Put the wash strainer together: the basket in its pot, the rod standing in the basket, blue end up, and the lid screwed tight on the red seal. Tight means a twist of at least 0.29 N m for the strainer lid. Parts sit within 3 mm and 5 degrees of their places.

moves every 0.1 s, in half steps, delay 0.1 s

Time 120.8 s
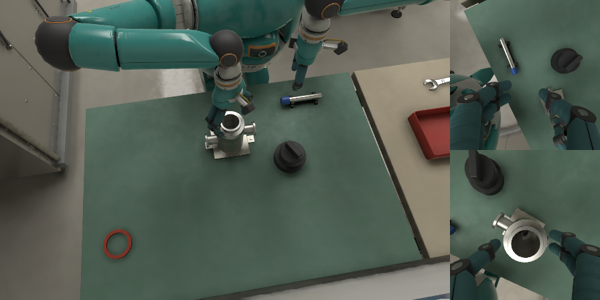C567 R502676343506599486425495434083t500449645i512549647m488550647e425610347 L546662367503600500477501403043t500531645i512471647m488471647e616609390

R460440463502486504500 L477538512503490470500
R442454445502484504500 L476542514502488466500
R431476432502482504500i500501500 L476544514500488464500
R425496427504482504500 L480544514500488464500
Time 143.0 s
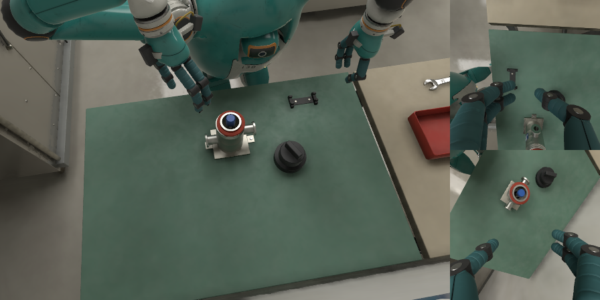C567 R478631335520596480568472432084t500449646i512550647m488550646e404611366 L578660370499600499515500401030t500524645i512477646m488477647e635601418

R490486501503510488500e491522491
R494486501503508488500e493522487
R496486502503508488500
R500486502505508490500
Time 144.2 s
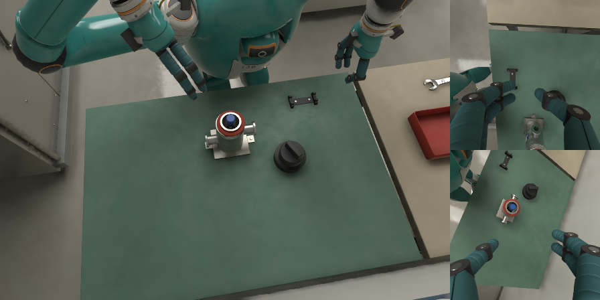C567 R480621337536592483552465422084t500449646i512550647m488550646e407621354 L578660370500600500515500401030t500524645i512477646m488477647e635601418

R573488532507492491500e557494442
R594502522509484493500e574498432
R603524497510478499500e577502436
R602544473510476505500e574506446
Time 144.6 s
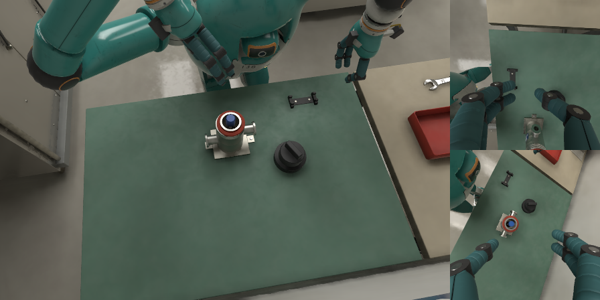C567 R495619343542590490555466423084t500449646i512550647m488550646e419620341 L578660370500600500515500401030t500524645i512477646m488477647e635601418

R594558464507476509500e569508455
R586566465505476511500e566508463
R580568470503478512500e564506469
R575570476501480512500e557506474
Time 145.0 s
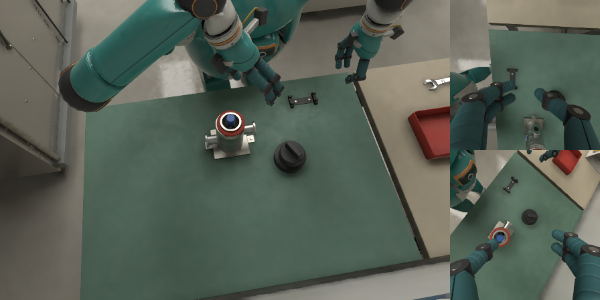C567 R516632337536593503570475433084t500449646i512550647m488550646e435621331 L578660370500600500515500401030t500524645i512477646m488477647e635601418

R569574479499480512500e555506480
R562578483497480512500e554508482
R556574488495480511500e554508484
R549570491495482511500e552506488
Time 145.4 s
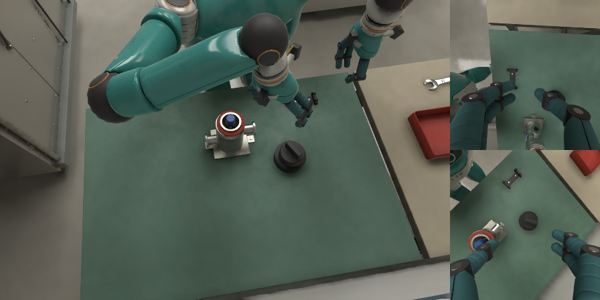C567 R531648333525597508582483445084t500449646i512550647m488550646e448623325 L578660370500600500515500401030t500524645i512477646m488477647e635601418

R541570492495484513500e547502491
R537564494495484511500e545504493
R531562495495484511500e543504495
R527558495493484511500e537504496
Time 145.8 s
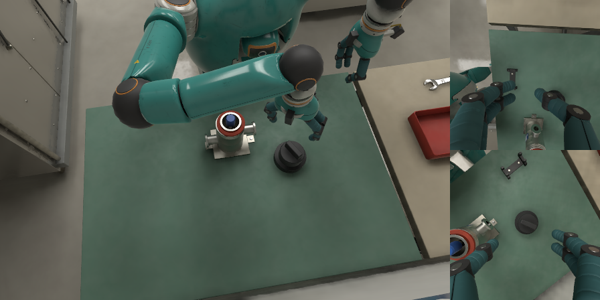C567 R541663331514599507590490457084t500449646i512550647m488550646e460624323 L578660370500600499515500401030t500524645i512477646m488477647e635601418

R523550496493486509500e534502498
R516546498495488508500e526502499
R512538497495490508500e528504499
R510534497495490508500e524500501
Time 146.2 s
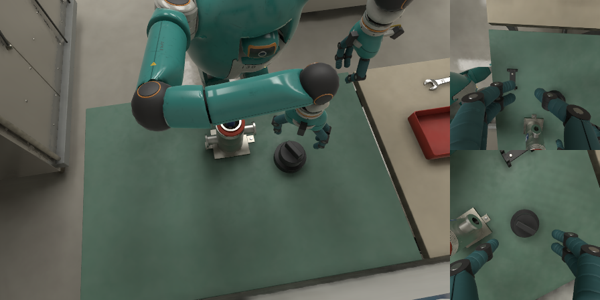C567 R545675330506600504594496468084t500449646i512550647m488550646e467624323 L578660370500600500515500401030t500524645i512477646m488477647e635601418

R508530499495492506500
R508520499496494504500
R504518498498496504500
R502510498
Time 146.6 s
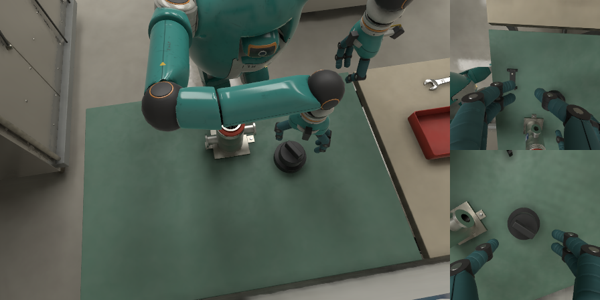C567 R547681330501600500596499474084t500449646i512550647m488550646e472625323 L578660370500600500515500401030t500524645i512477646m488477647e635600418

R500504500500498500500
hold
hold
R500502500
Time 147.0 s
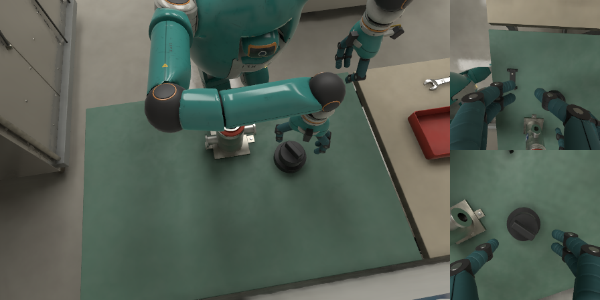C567 R547683330500600500597500475084t500449646i512550647m488550646e472626322 L578660370500600500515500401030t500524645i512477646m488477647e635600418

R500512500
R498526502
R498548504500500502500e500514496
R497564506
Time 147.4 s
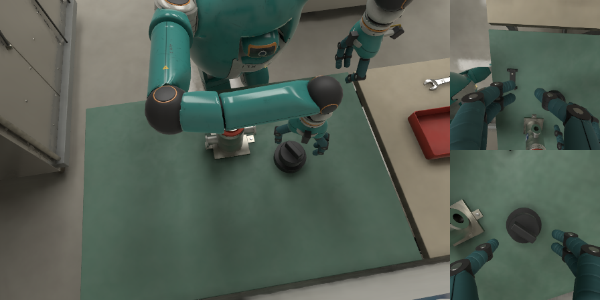C567 R547687330500600500597500475084t500449646i512550647m488550646e472627322 L578660370500600500515500401030t500524645i512477646m488477647e635600418

R498562504
R498550502
R500542500
R500532500
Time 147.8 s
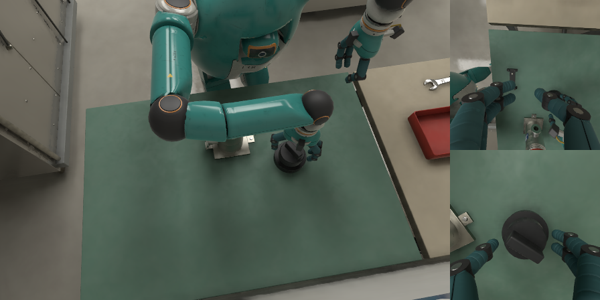C567 R547700331499600500597501475084t500449646i512550647m488550646e473633321 L578660370499600499515500401030t500524645i512477646m488477647e635601418

R500518500
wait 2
Rt500503500i500496500m500495500
Rt500504500i500495500
Ri500495500m500494500
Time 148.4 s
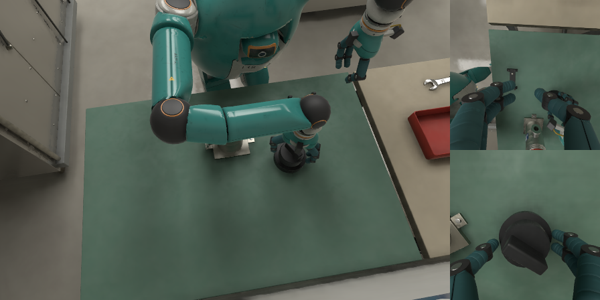C567 R547703331500600500597500475083t500449646i512550647m488549646e473635321 L578660370499600500515500401030t500524645i512477646m488477647e635601418

Rt500503500i500495500m500495500
Ri500495500m500495500
Rt500502500i500495500m500495500
Rt500503500i500495500m500495500
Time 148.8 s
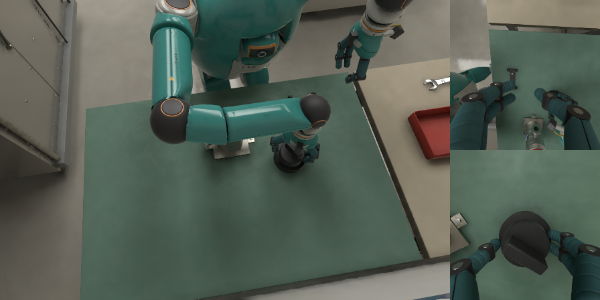C567 R547703331500600500597500475073t500453646i512543647m488543646e473635321 L578660370499600500515500401030t500524645i512477646m488477647e635601418

Rt500504500i500495500m500495500
Rt500505500i500495500m500501500
Rt500500499i500499500m500499500
Rt500510499i500493499m500492499
Rt500520497i500485498m500483498
Rt500528495i500479496m500478496
hold
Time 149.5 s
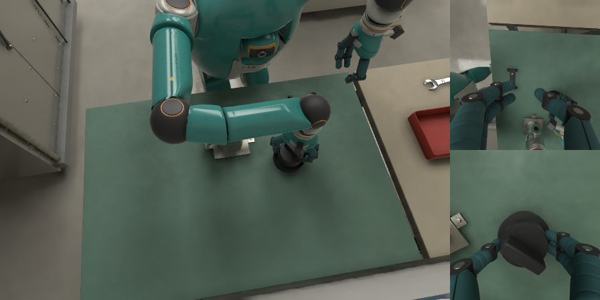C567 R547703331500600500597500475063t500457645i512537647m488538646e473635321 L578660370499600500515500401030t500524645i512477646m488477647e635601418

Rt500529494i500478496m500477496
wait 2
R500482500
R498460500
R490432503
R479408506
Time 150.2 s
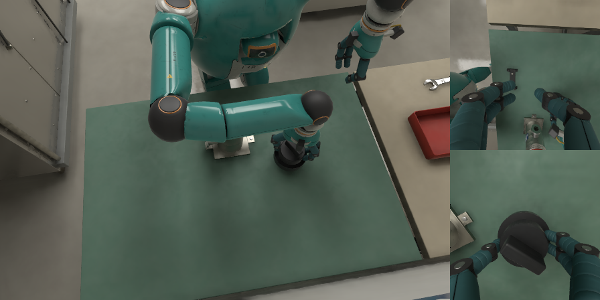C567 R546697331500600500597500475063t500457645i512537647m488538646e473633321 L578660370499600500515500401030t500524645i512477646m488477647e635601418

R467398506500498500500e468442513
R457398509
R447406510
R436414511
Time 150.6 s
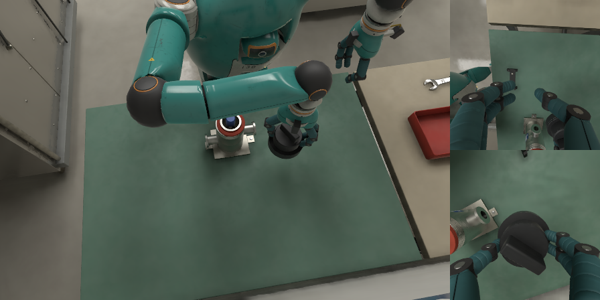C567 R538675332500600500597500476063t500457645i512537647m488538646e465622323 L578660370499600500515500401030t500524645i512477646m488477647e635601418

R426420514500498500500
R418430515
R410440516e418474531
R406454518502498502500e411480537
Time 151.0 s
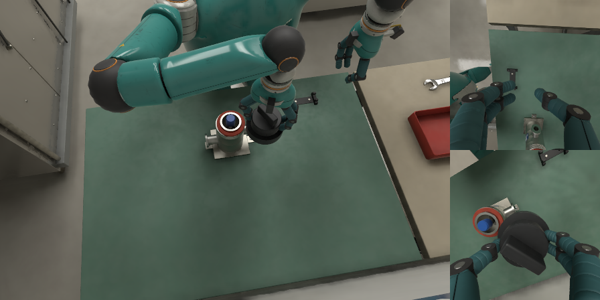C567 R521658335501600500597499477063t500457645i512537647m488538646e450615328 L578660370499600500515500401030t500524645i512477646m488477647e635601418

R407480518
R416506515
R445524510500500502500
R475530505
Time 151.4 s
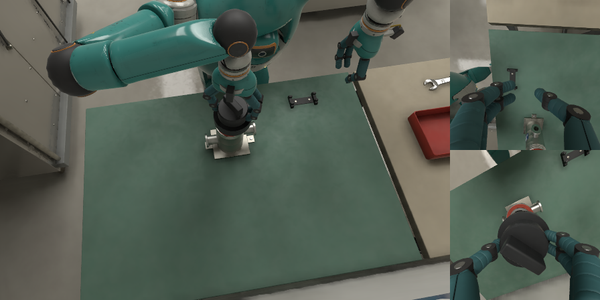C567 R502656339500600500597500478063t500457645i512537647m488538646e431614336 L578660370499600500515500401030t500524645i512477646m488477647e635601418

R494520501
hold
hold
hold
R503514508
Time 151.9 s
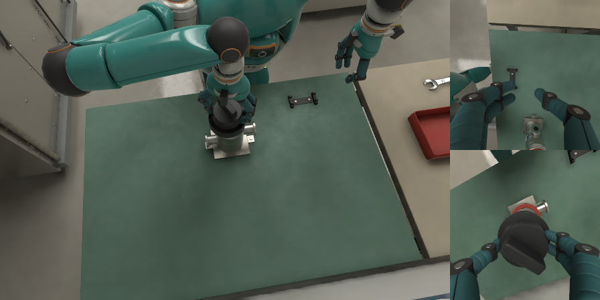C567 R501659339499600500598501478063t500457645i512537647m488538646e427616337 L578660370499600500515500401030t500524645i512477646m488477647e635601418

R508528517
R510538521
R510542521
R506538515
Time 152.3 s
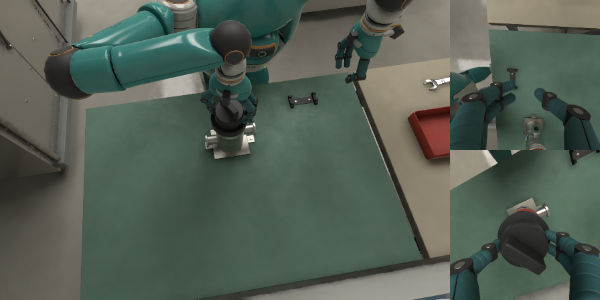C567 R502664342499600500598501478063t500457645i512537647m488538646e428617336 L578660370499600500515500401030t500524645i512477646m488477647e635601418

R503530506
R500522500e498500502
R500516500
R502508500
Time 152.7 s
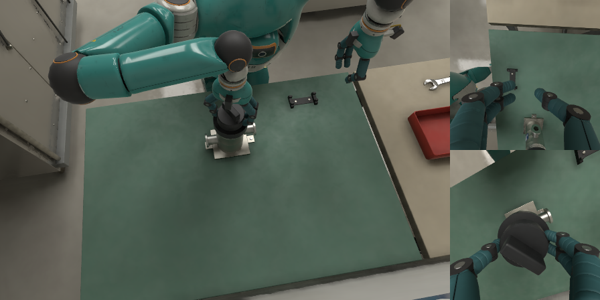C567 R503672344499600500598501478063t500457645i512537647m488538646e429619335 L578660370499600500515500401030t500524645i512477646m488477647e635601418

hold
hold
R502504498502536500500
R502504498502572500500
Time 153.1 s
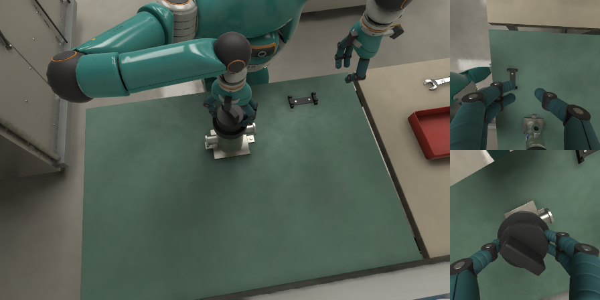C567 R503672344500600500598500478063t500457645i512537647m488538646e429619335 L578660370500600500515500401030t500524645i512477646m488477647e635601418

R502504498500594500500
R500506498500606500500e497490506
R500506500502610500500
R500504500502610500500
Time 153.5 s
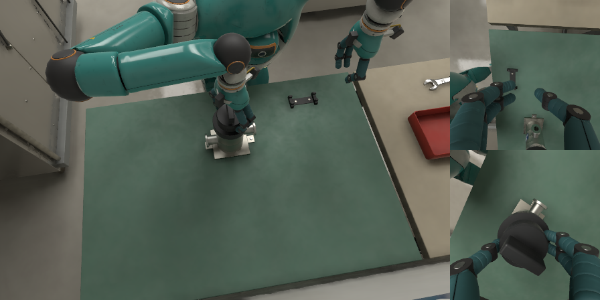C567 R502672344500600500564500423063t500457645i512537647m488538646e428617336 L578660370500600500515500401030t500524645i512477646m488477647e635601418

R500504500500610500500
R500506500500612500500e497490506
R500504502502610498500
R500504502502612498500
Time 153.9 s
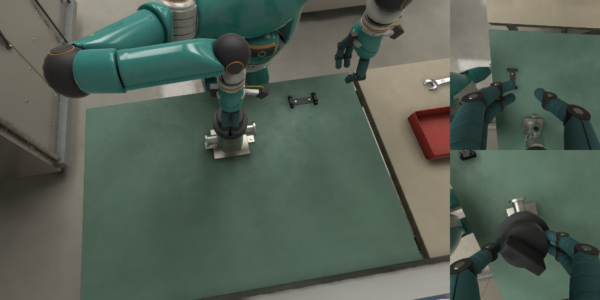C567 R502672343500600500486500401063t500457645i512537647m488538646e428616337 L578660370500600500515500401030t500524645i512477646m488477647e635601418

R502506502502610500500e498490504
R502506502502610500500
R502504502502612500500
R502504502502612498500
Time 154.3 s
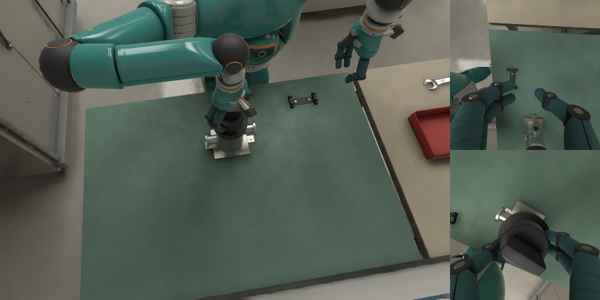C567 R502672344500600500418500443063t500458645i512537647m488538646e427614338 L578660370500600499515500401030t500524645i512477646m488477647e635601418

R504506504500610498500e500492504
R504506504500610498500
R504504502502610498500
R504504502502610498500e500492504
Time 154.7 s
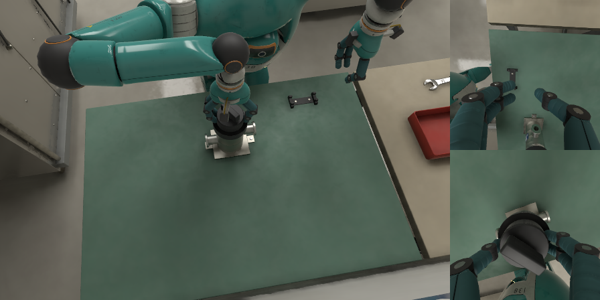C567 R502673344500600499403500523063t500458645i512537647m488538646e427612339 L578660370500600500515500401030t500524645i512477646m488477647e635601418

R504506502500612498500
R506506503500612498500
R506504503500610498500e502490504
R506504503500610498500
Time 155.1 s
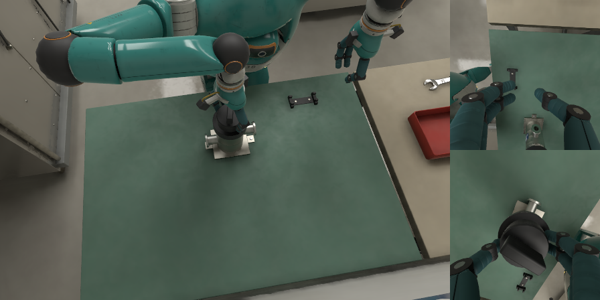C567 R502673344499600500451500587063t500458645i512537647m488538646e427611339 L578660370500600500515500401030t500524645i512477646m488477647e635601418

R506506501500610498500
R506506501500612500500e504490502
R506504501500612500500
R506504501500608500500
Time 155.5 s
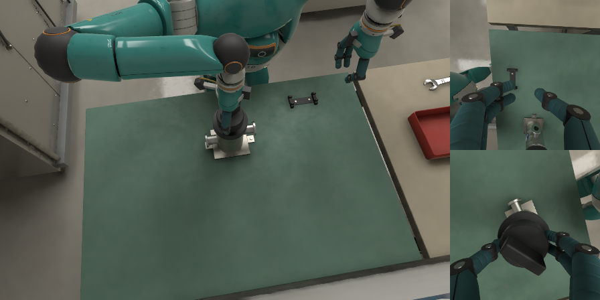C567 R502673344500600500532500595063t500457645i512537647m488538646e428609340 L578660370500600500515500401030t500524645i512477646m488477647e635601418

R506506499500600500500
R504506498500586500500e504490502
R504504500500552500500
hold
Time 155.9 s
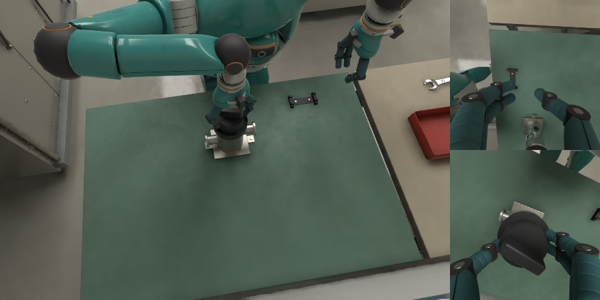C567 R502673344500600500588500548063t500457645i512537647m488538646e428607341 L578660370500600499515500401030t500524645i512477646m488477647e635601418

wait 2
Rt500522496i500484497m500483497
Rt500508499i500495499m500494499
Rt500499500i500501500m500501500
Rt500499500i500503500m500503500
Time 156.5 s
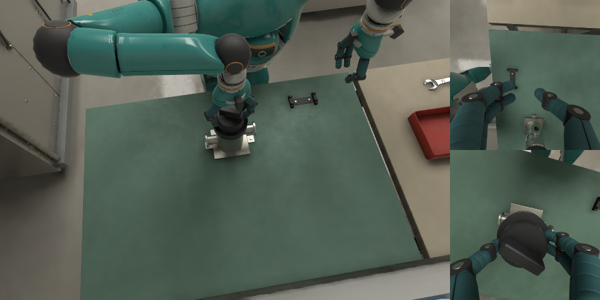C567 R503673344500600500591500542064t500455645i512537646m488537646e428607341 L578660370500600500515500401030t500524645i512477646m488477647e635601418

R502504498t500498500i500504500m500504500
Rt500497500i500505500m500505500
Rt500496500i500508500m500507500
R500500500
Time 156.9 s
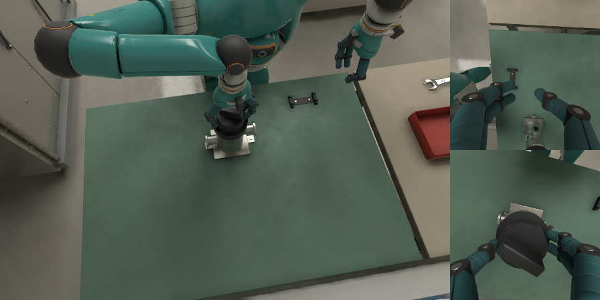C567 R503674344499600500591500542073t500452645i512541646m488542646e429607341 L578660370500600500515500401030t500524645i512477646m488477647e635601418

Rt500500501i500504500
Rt500502500
R500500500498496500500t500503500
R500500500498470500500t500502500
R500500500500440500500
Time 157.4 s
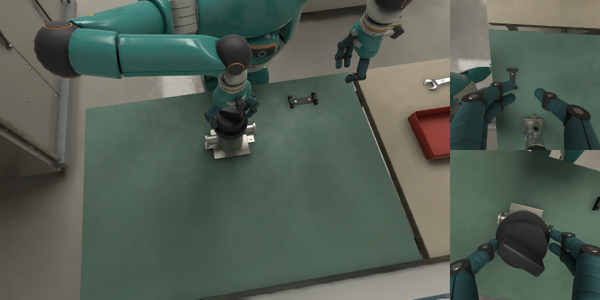C567 R503674344499600500590501543077t500452645i512546646m488546646e429607341 L578660370500600500515500401030t500524645i512477646m488477647e635601418

R498500500500416500500
R498500500500400500500e494506499
R498500500500392500500
R500500502500390500500
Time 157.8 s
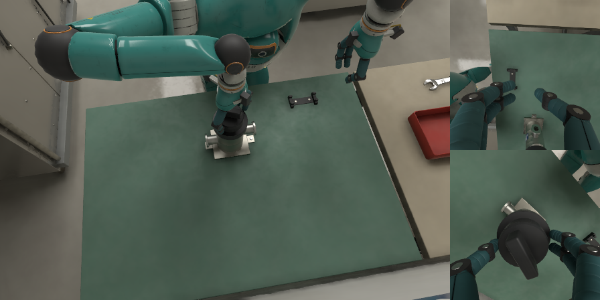C567 R503673344500600500551500586076t500452645i512546646m488546646e428608340 L578660370499600500515500401030t500524645i512477646m488477647e635601418

R500500500500390500500
R500500500498390500500e500504498
R500500500498392500500
R500500500498392502500
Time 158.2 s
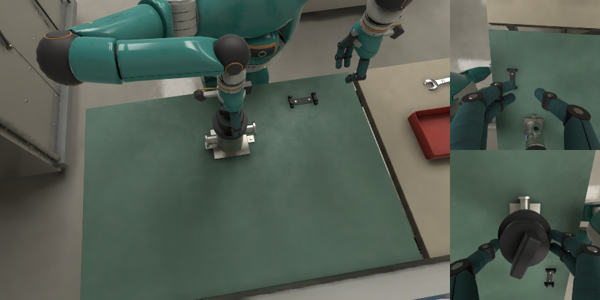C567 R502673344500600500470500595076t500452645i512546646m488546646e427610340 L578660370499600500515500401030t500524645i512477646m488477647e635601418

R498500500500390502500
R498500500500390500500e498506500
R500500500500390500500
R500498500500390500500
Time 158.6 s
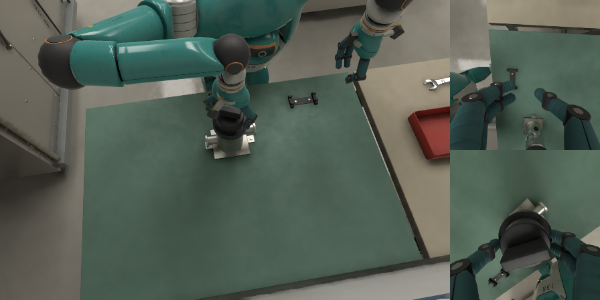C567 R502673344500600500409500542076t500452645i512546646m488546646e427612339 L578660370499600500515500401030t500524645i512477646m488477647e635601418

R500500500500390500500e498506498
R498500500500392500500
R498500500498390500500
R498500500498392500500
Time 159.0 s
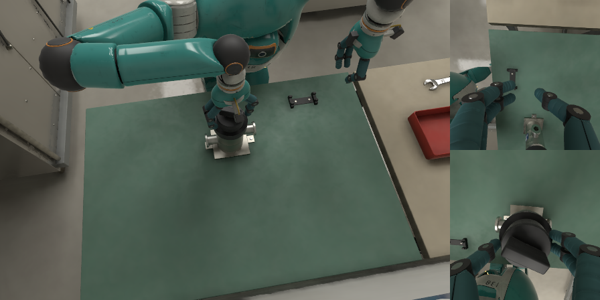C567 R502673344500600500408500461076t500452645i512546646m488546646e427614338 L578660370499600500515500401030t500524645i512477646m488477647e635601418

R500500500500392500500e500504498
R500500500500390500500
R500500500500390500500
R498500500500394502500
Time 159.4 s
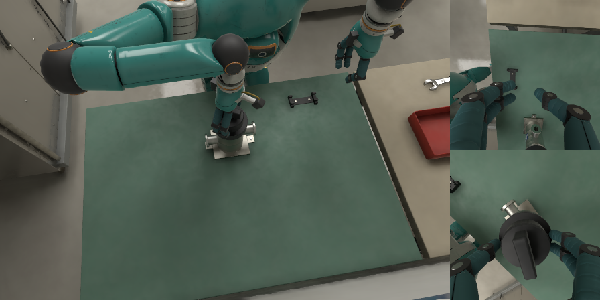C567 R502673344500600500466500406076t500452645i512546646m488546646e427615337 L578660370499600499515500401030t500524645i512477646m488477647e635601418

R500500500500406500500e502502498
R500500500500426500500
R500498500498458500500
hold
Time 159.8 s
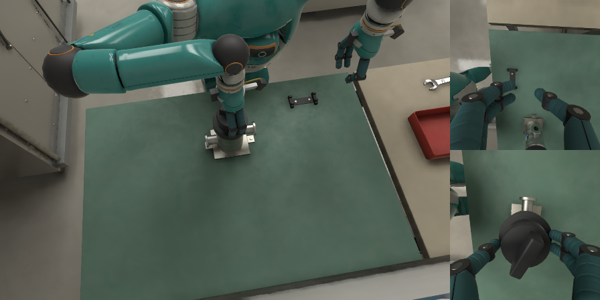C567 R502673344500600500535501406076t500452645i512546646m488546646e427617337 L578660370499600499515500401030t500524645i512477646m488477647e635601418

R500500500500498500500
hold
Rt500504500i500496500m500495500
Ri500495500
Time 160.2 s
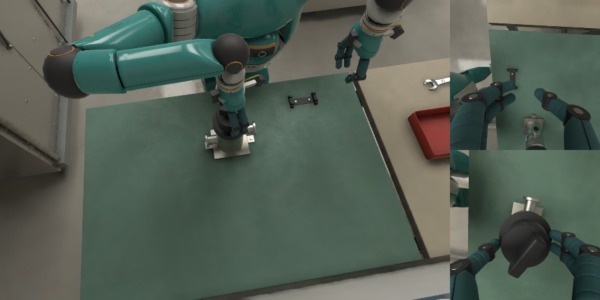C567 R502673344500600500541500409076t500453645i512546646m488546646e427617337 L578660370499600500515500401030t500524645i512477646m488477647e635601418

Rt500504500i500495500m500495500
Rt500505500i500495500m500495500
Rt500505500i500495500m500499500
Rt500501500i500499500
Rt500510499i500492499m500492499
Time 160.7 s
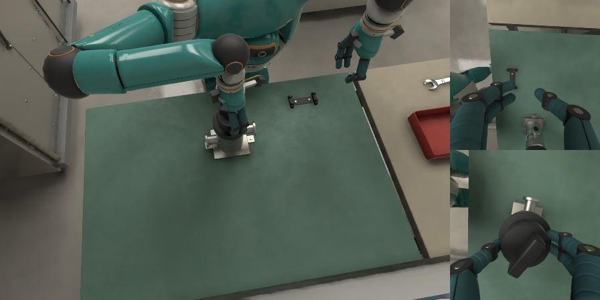C567 R502673344500600500540500409067t500458645i512541647m488542646e427617337 L578660370499600500515500401030t500524645i512477646m488477647e635601418

Rt500520497i500485498m500483498
R500500500500506500500t500527494i500478497m500478497
R500500500500534500500
R500500500500568500500t500528493i500477496m500477496
R500500500500592500500i500478496
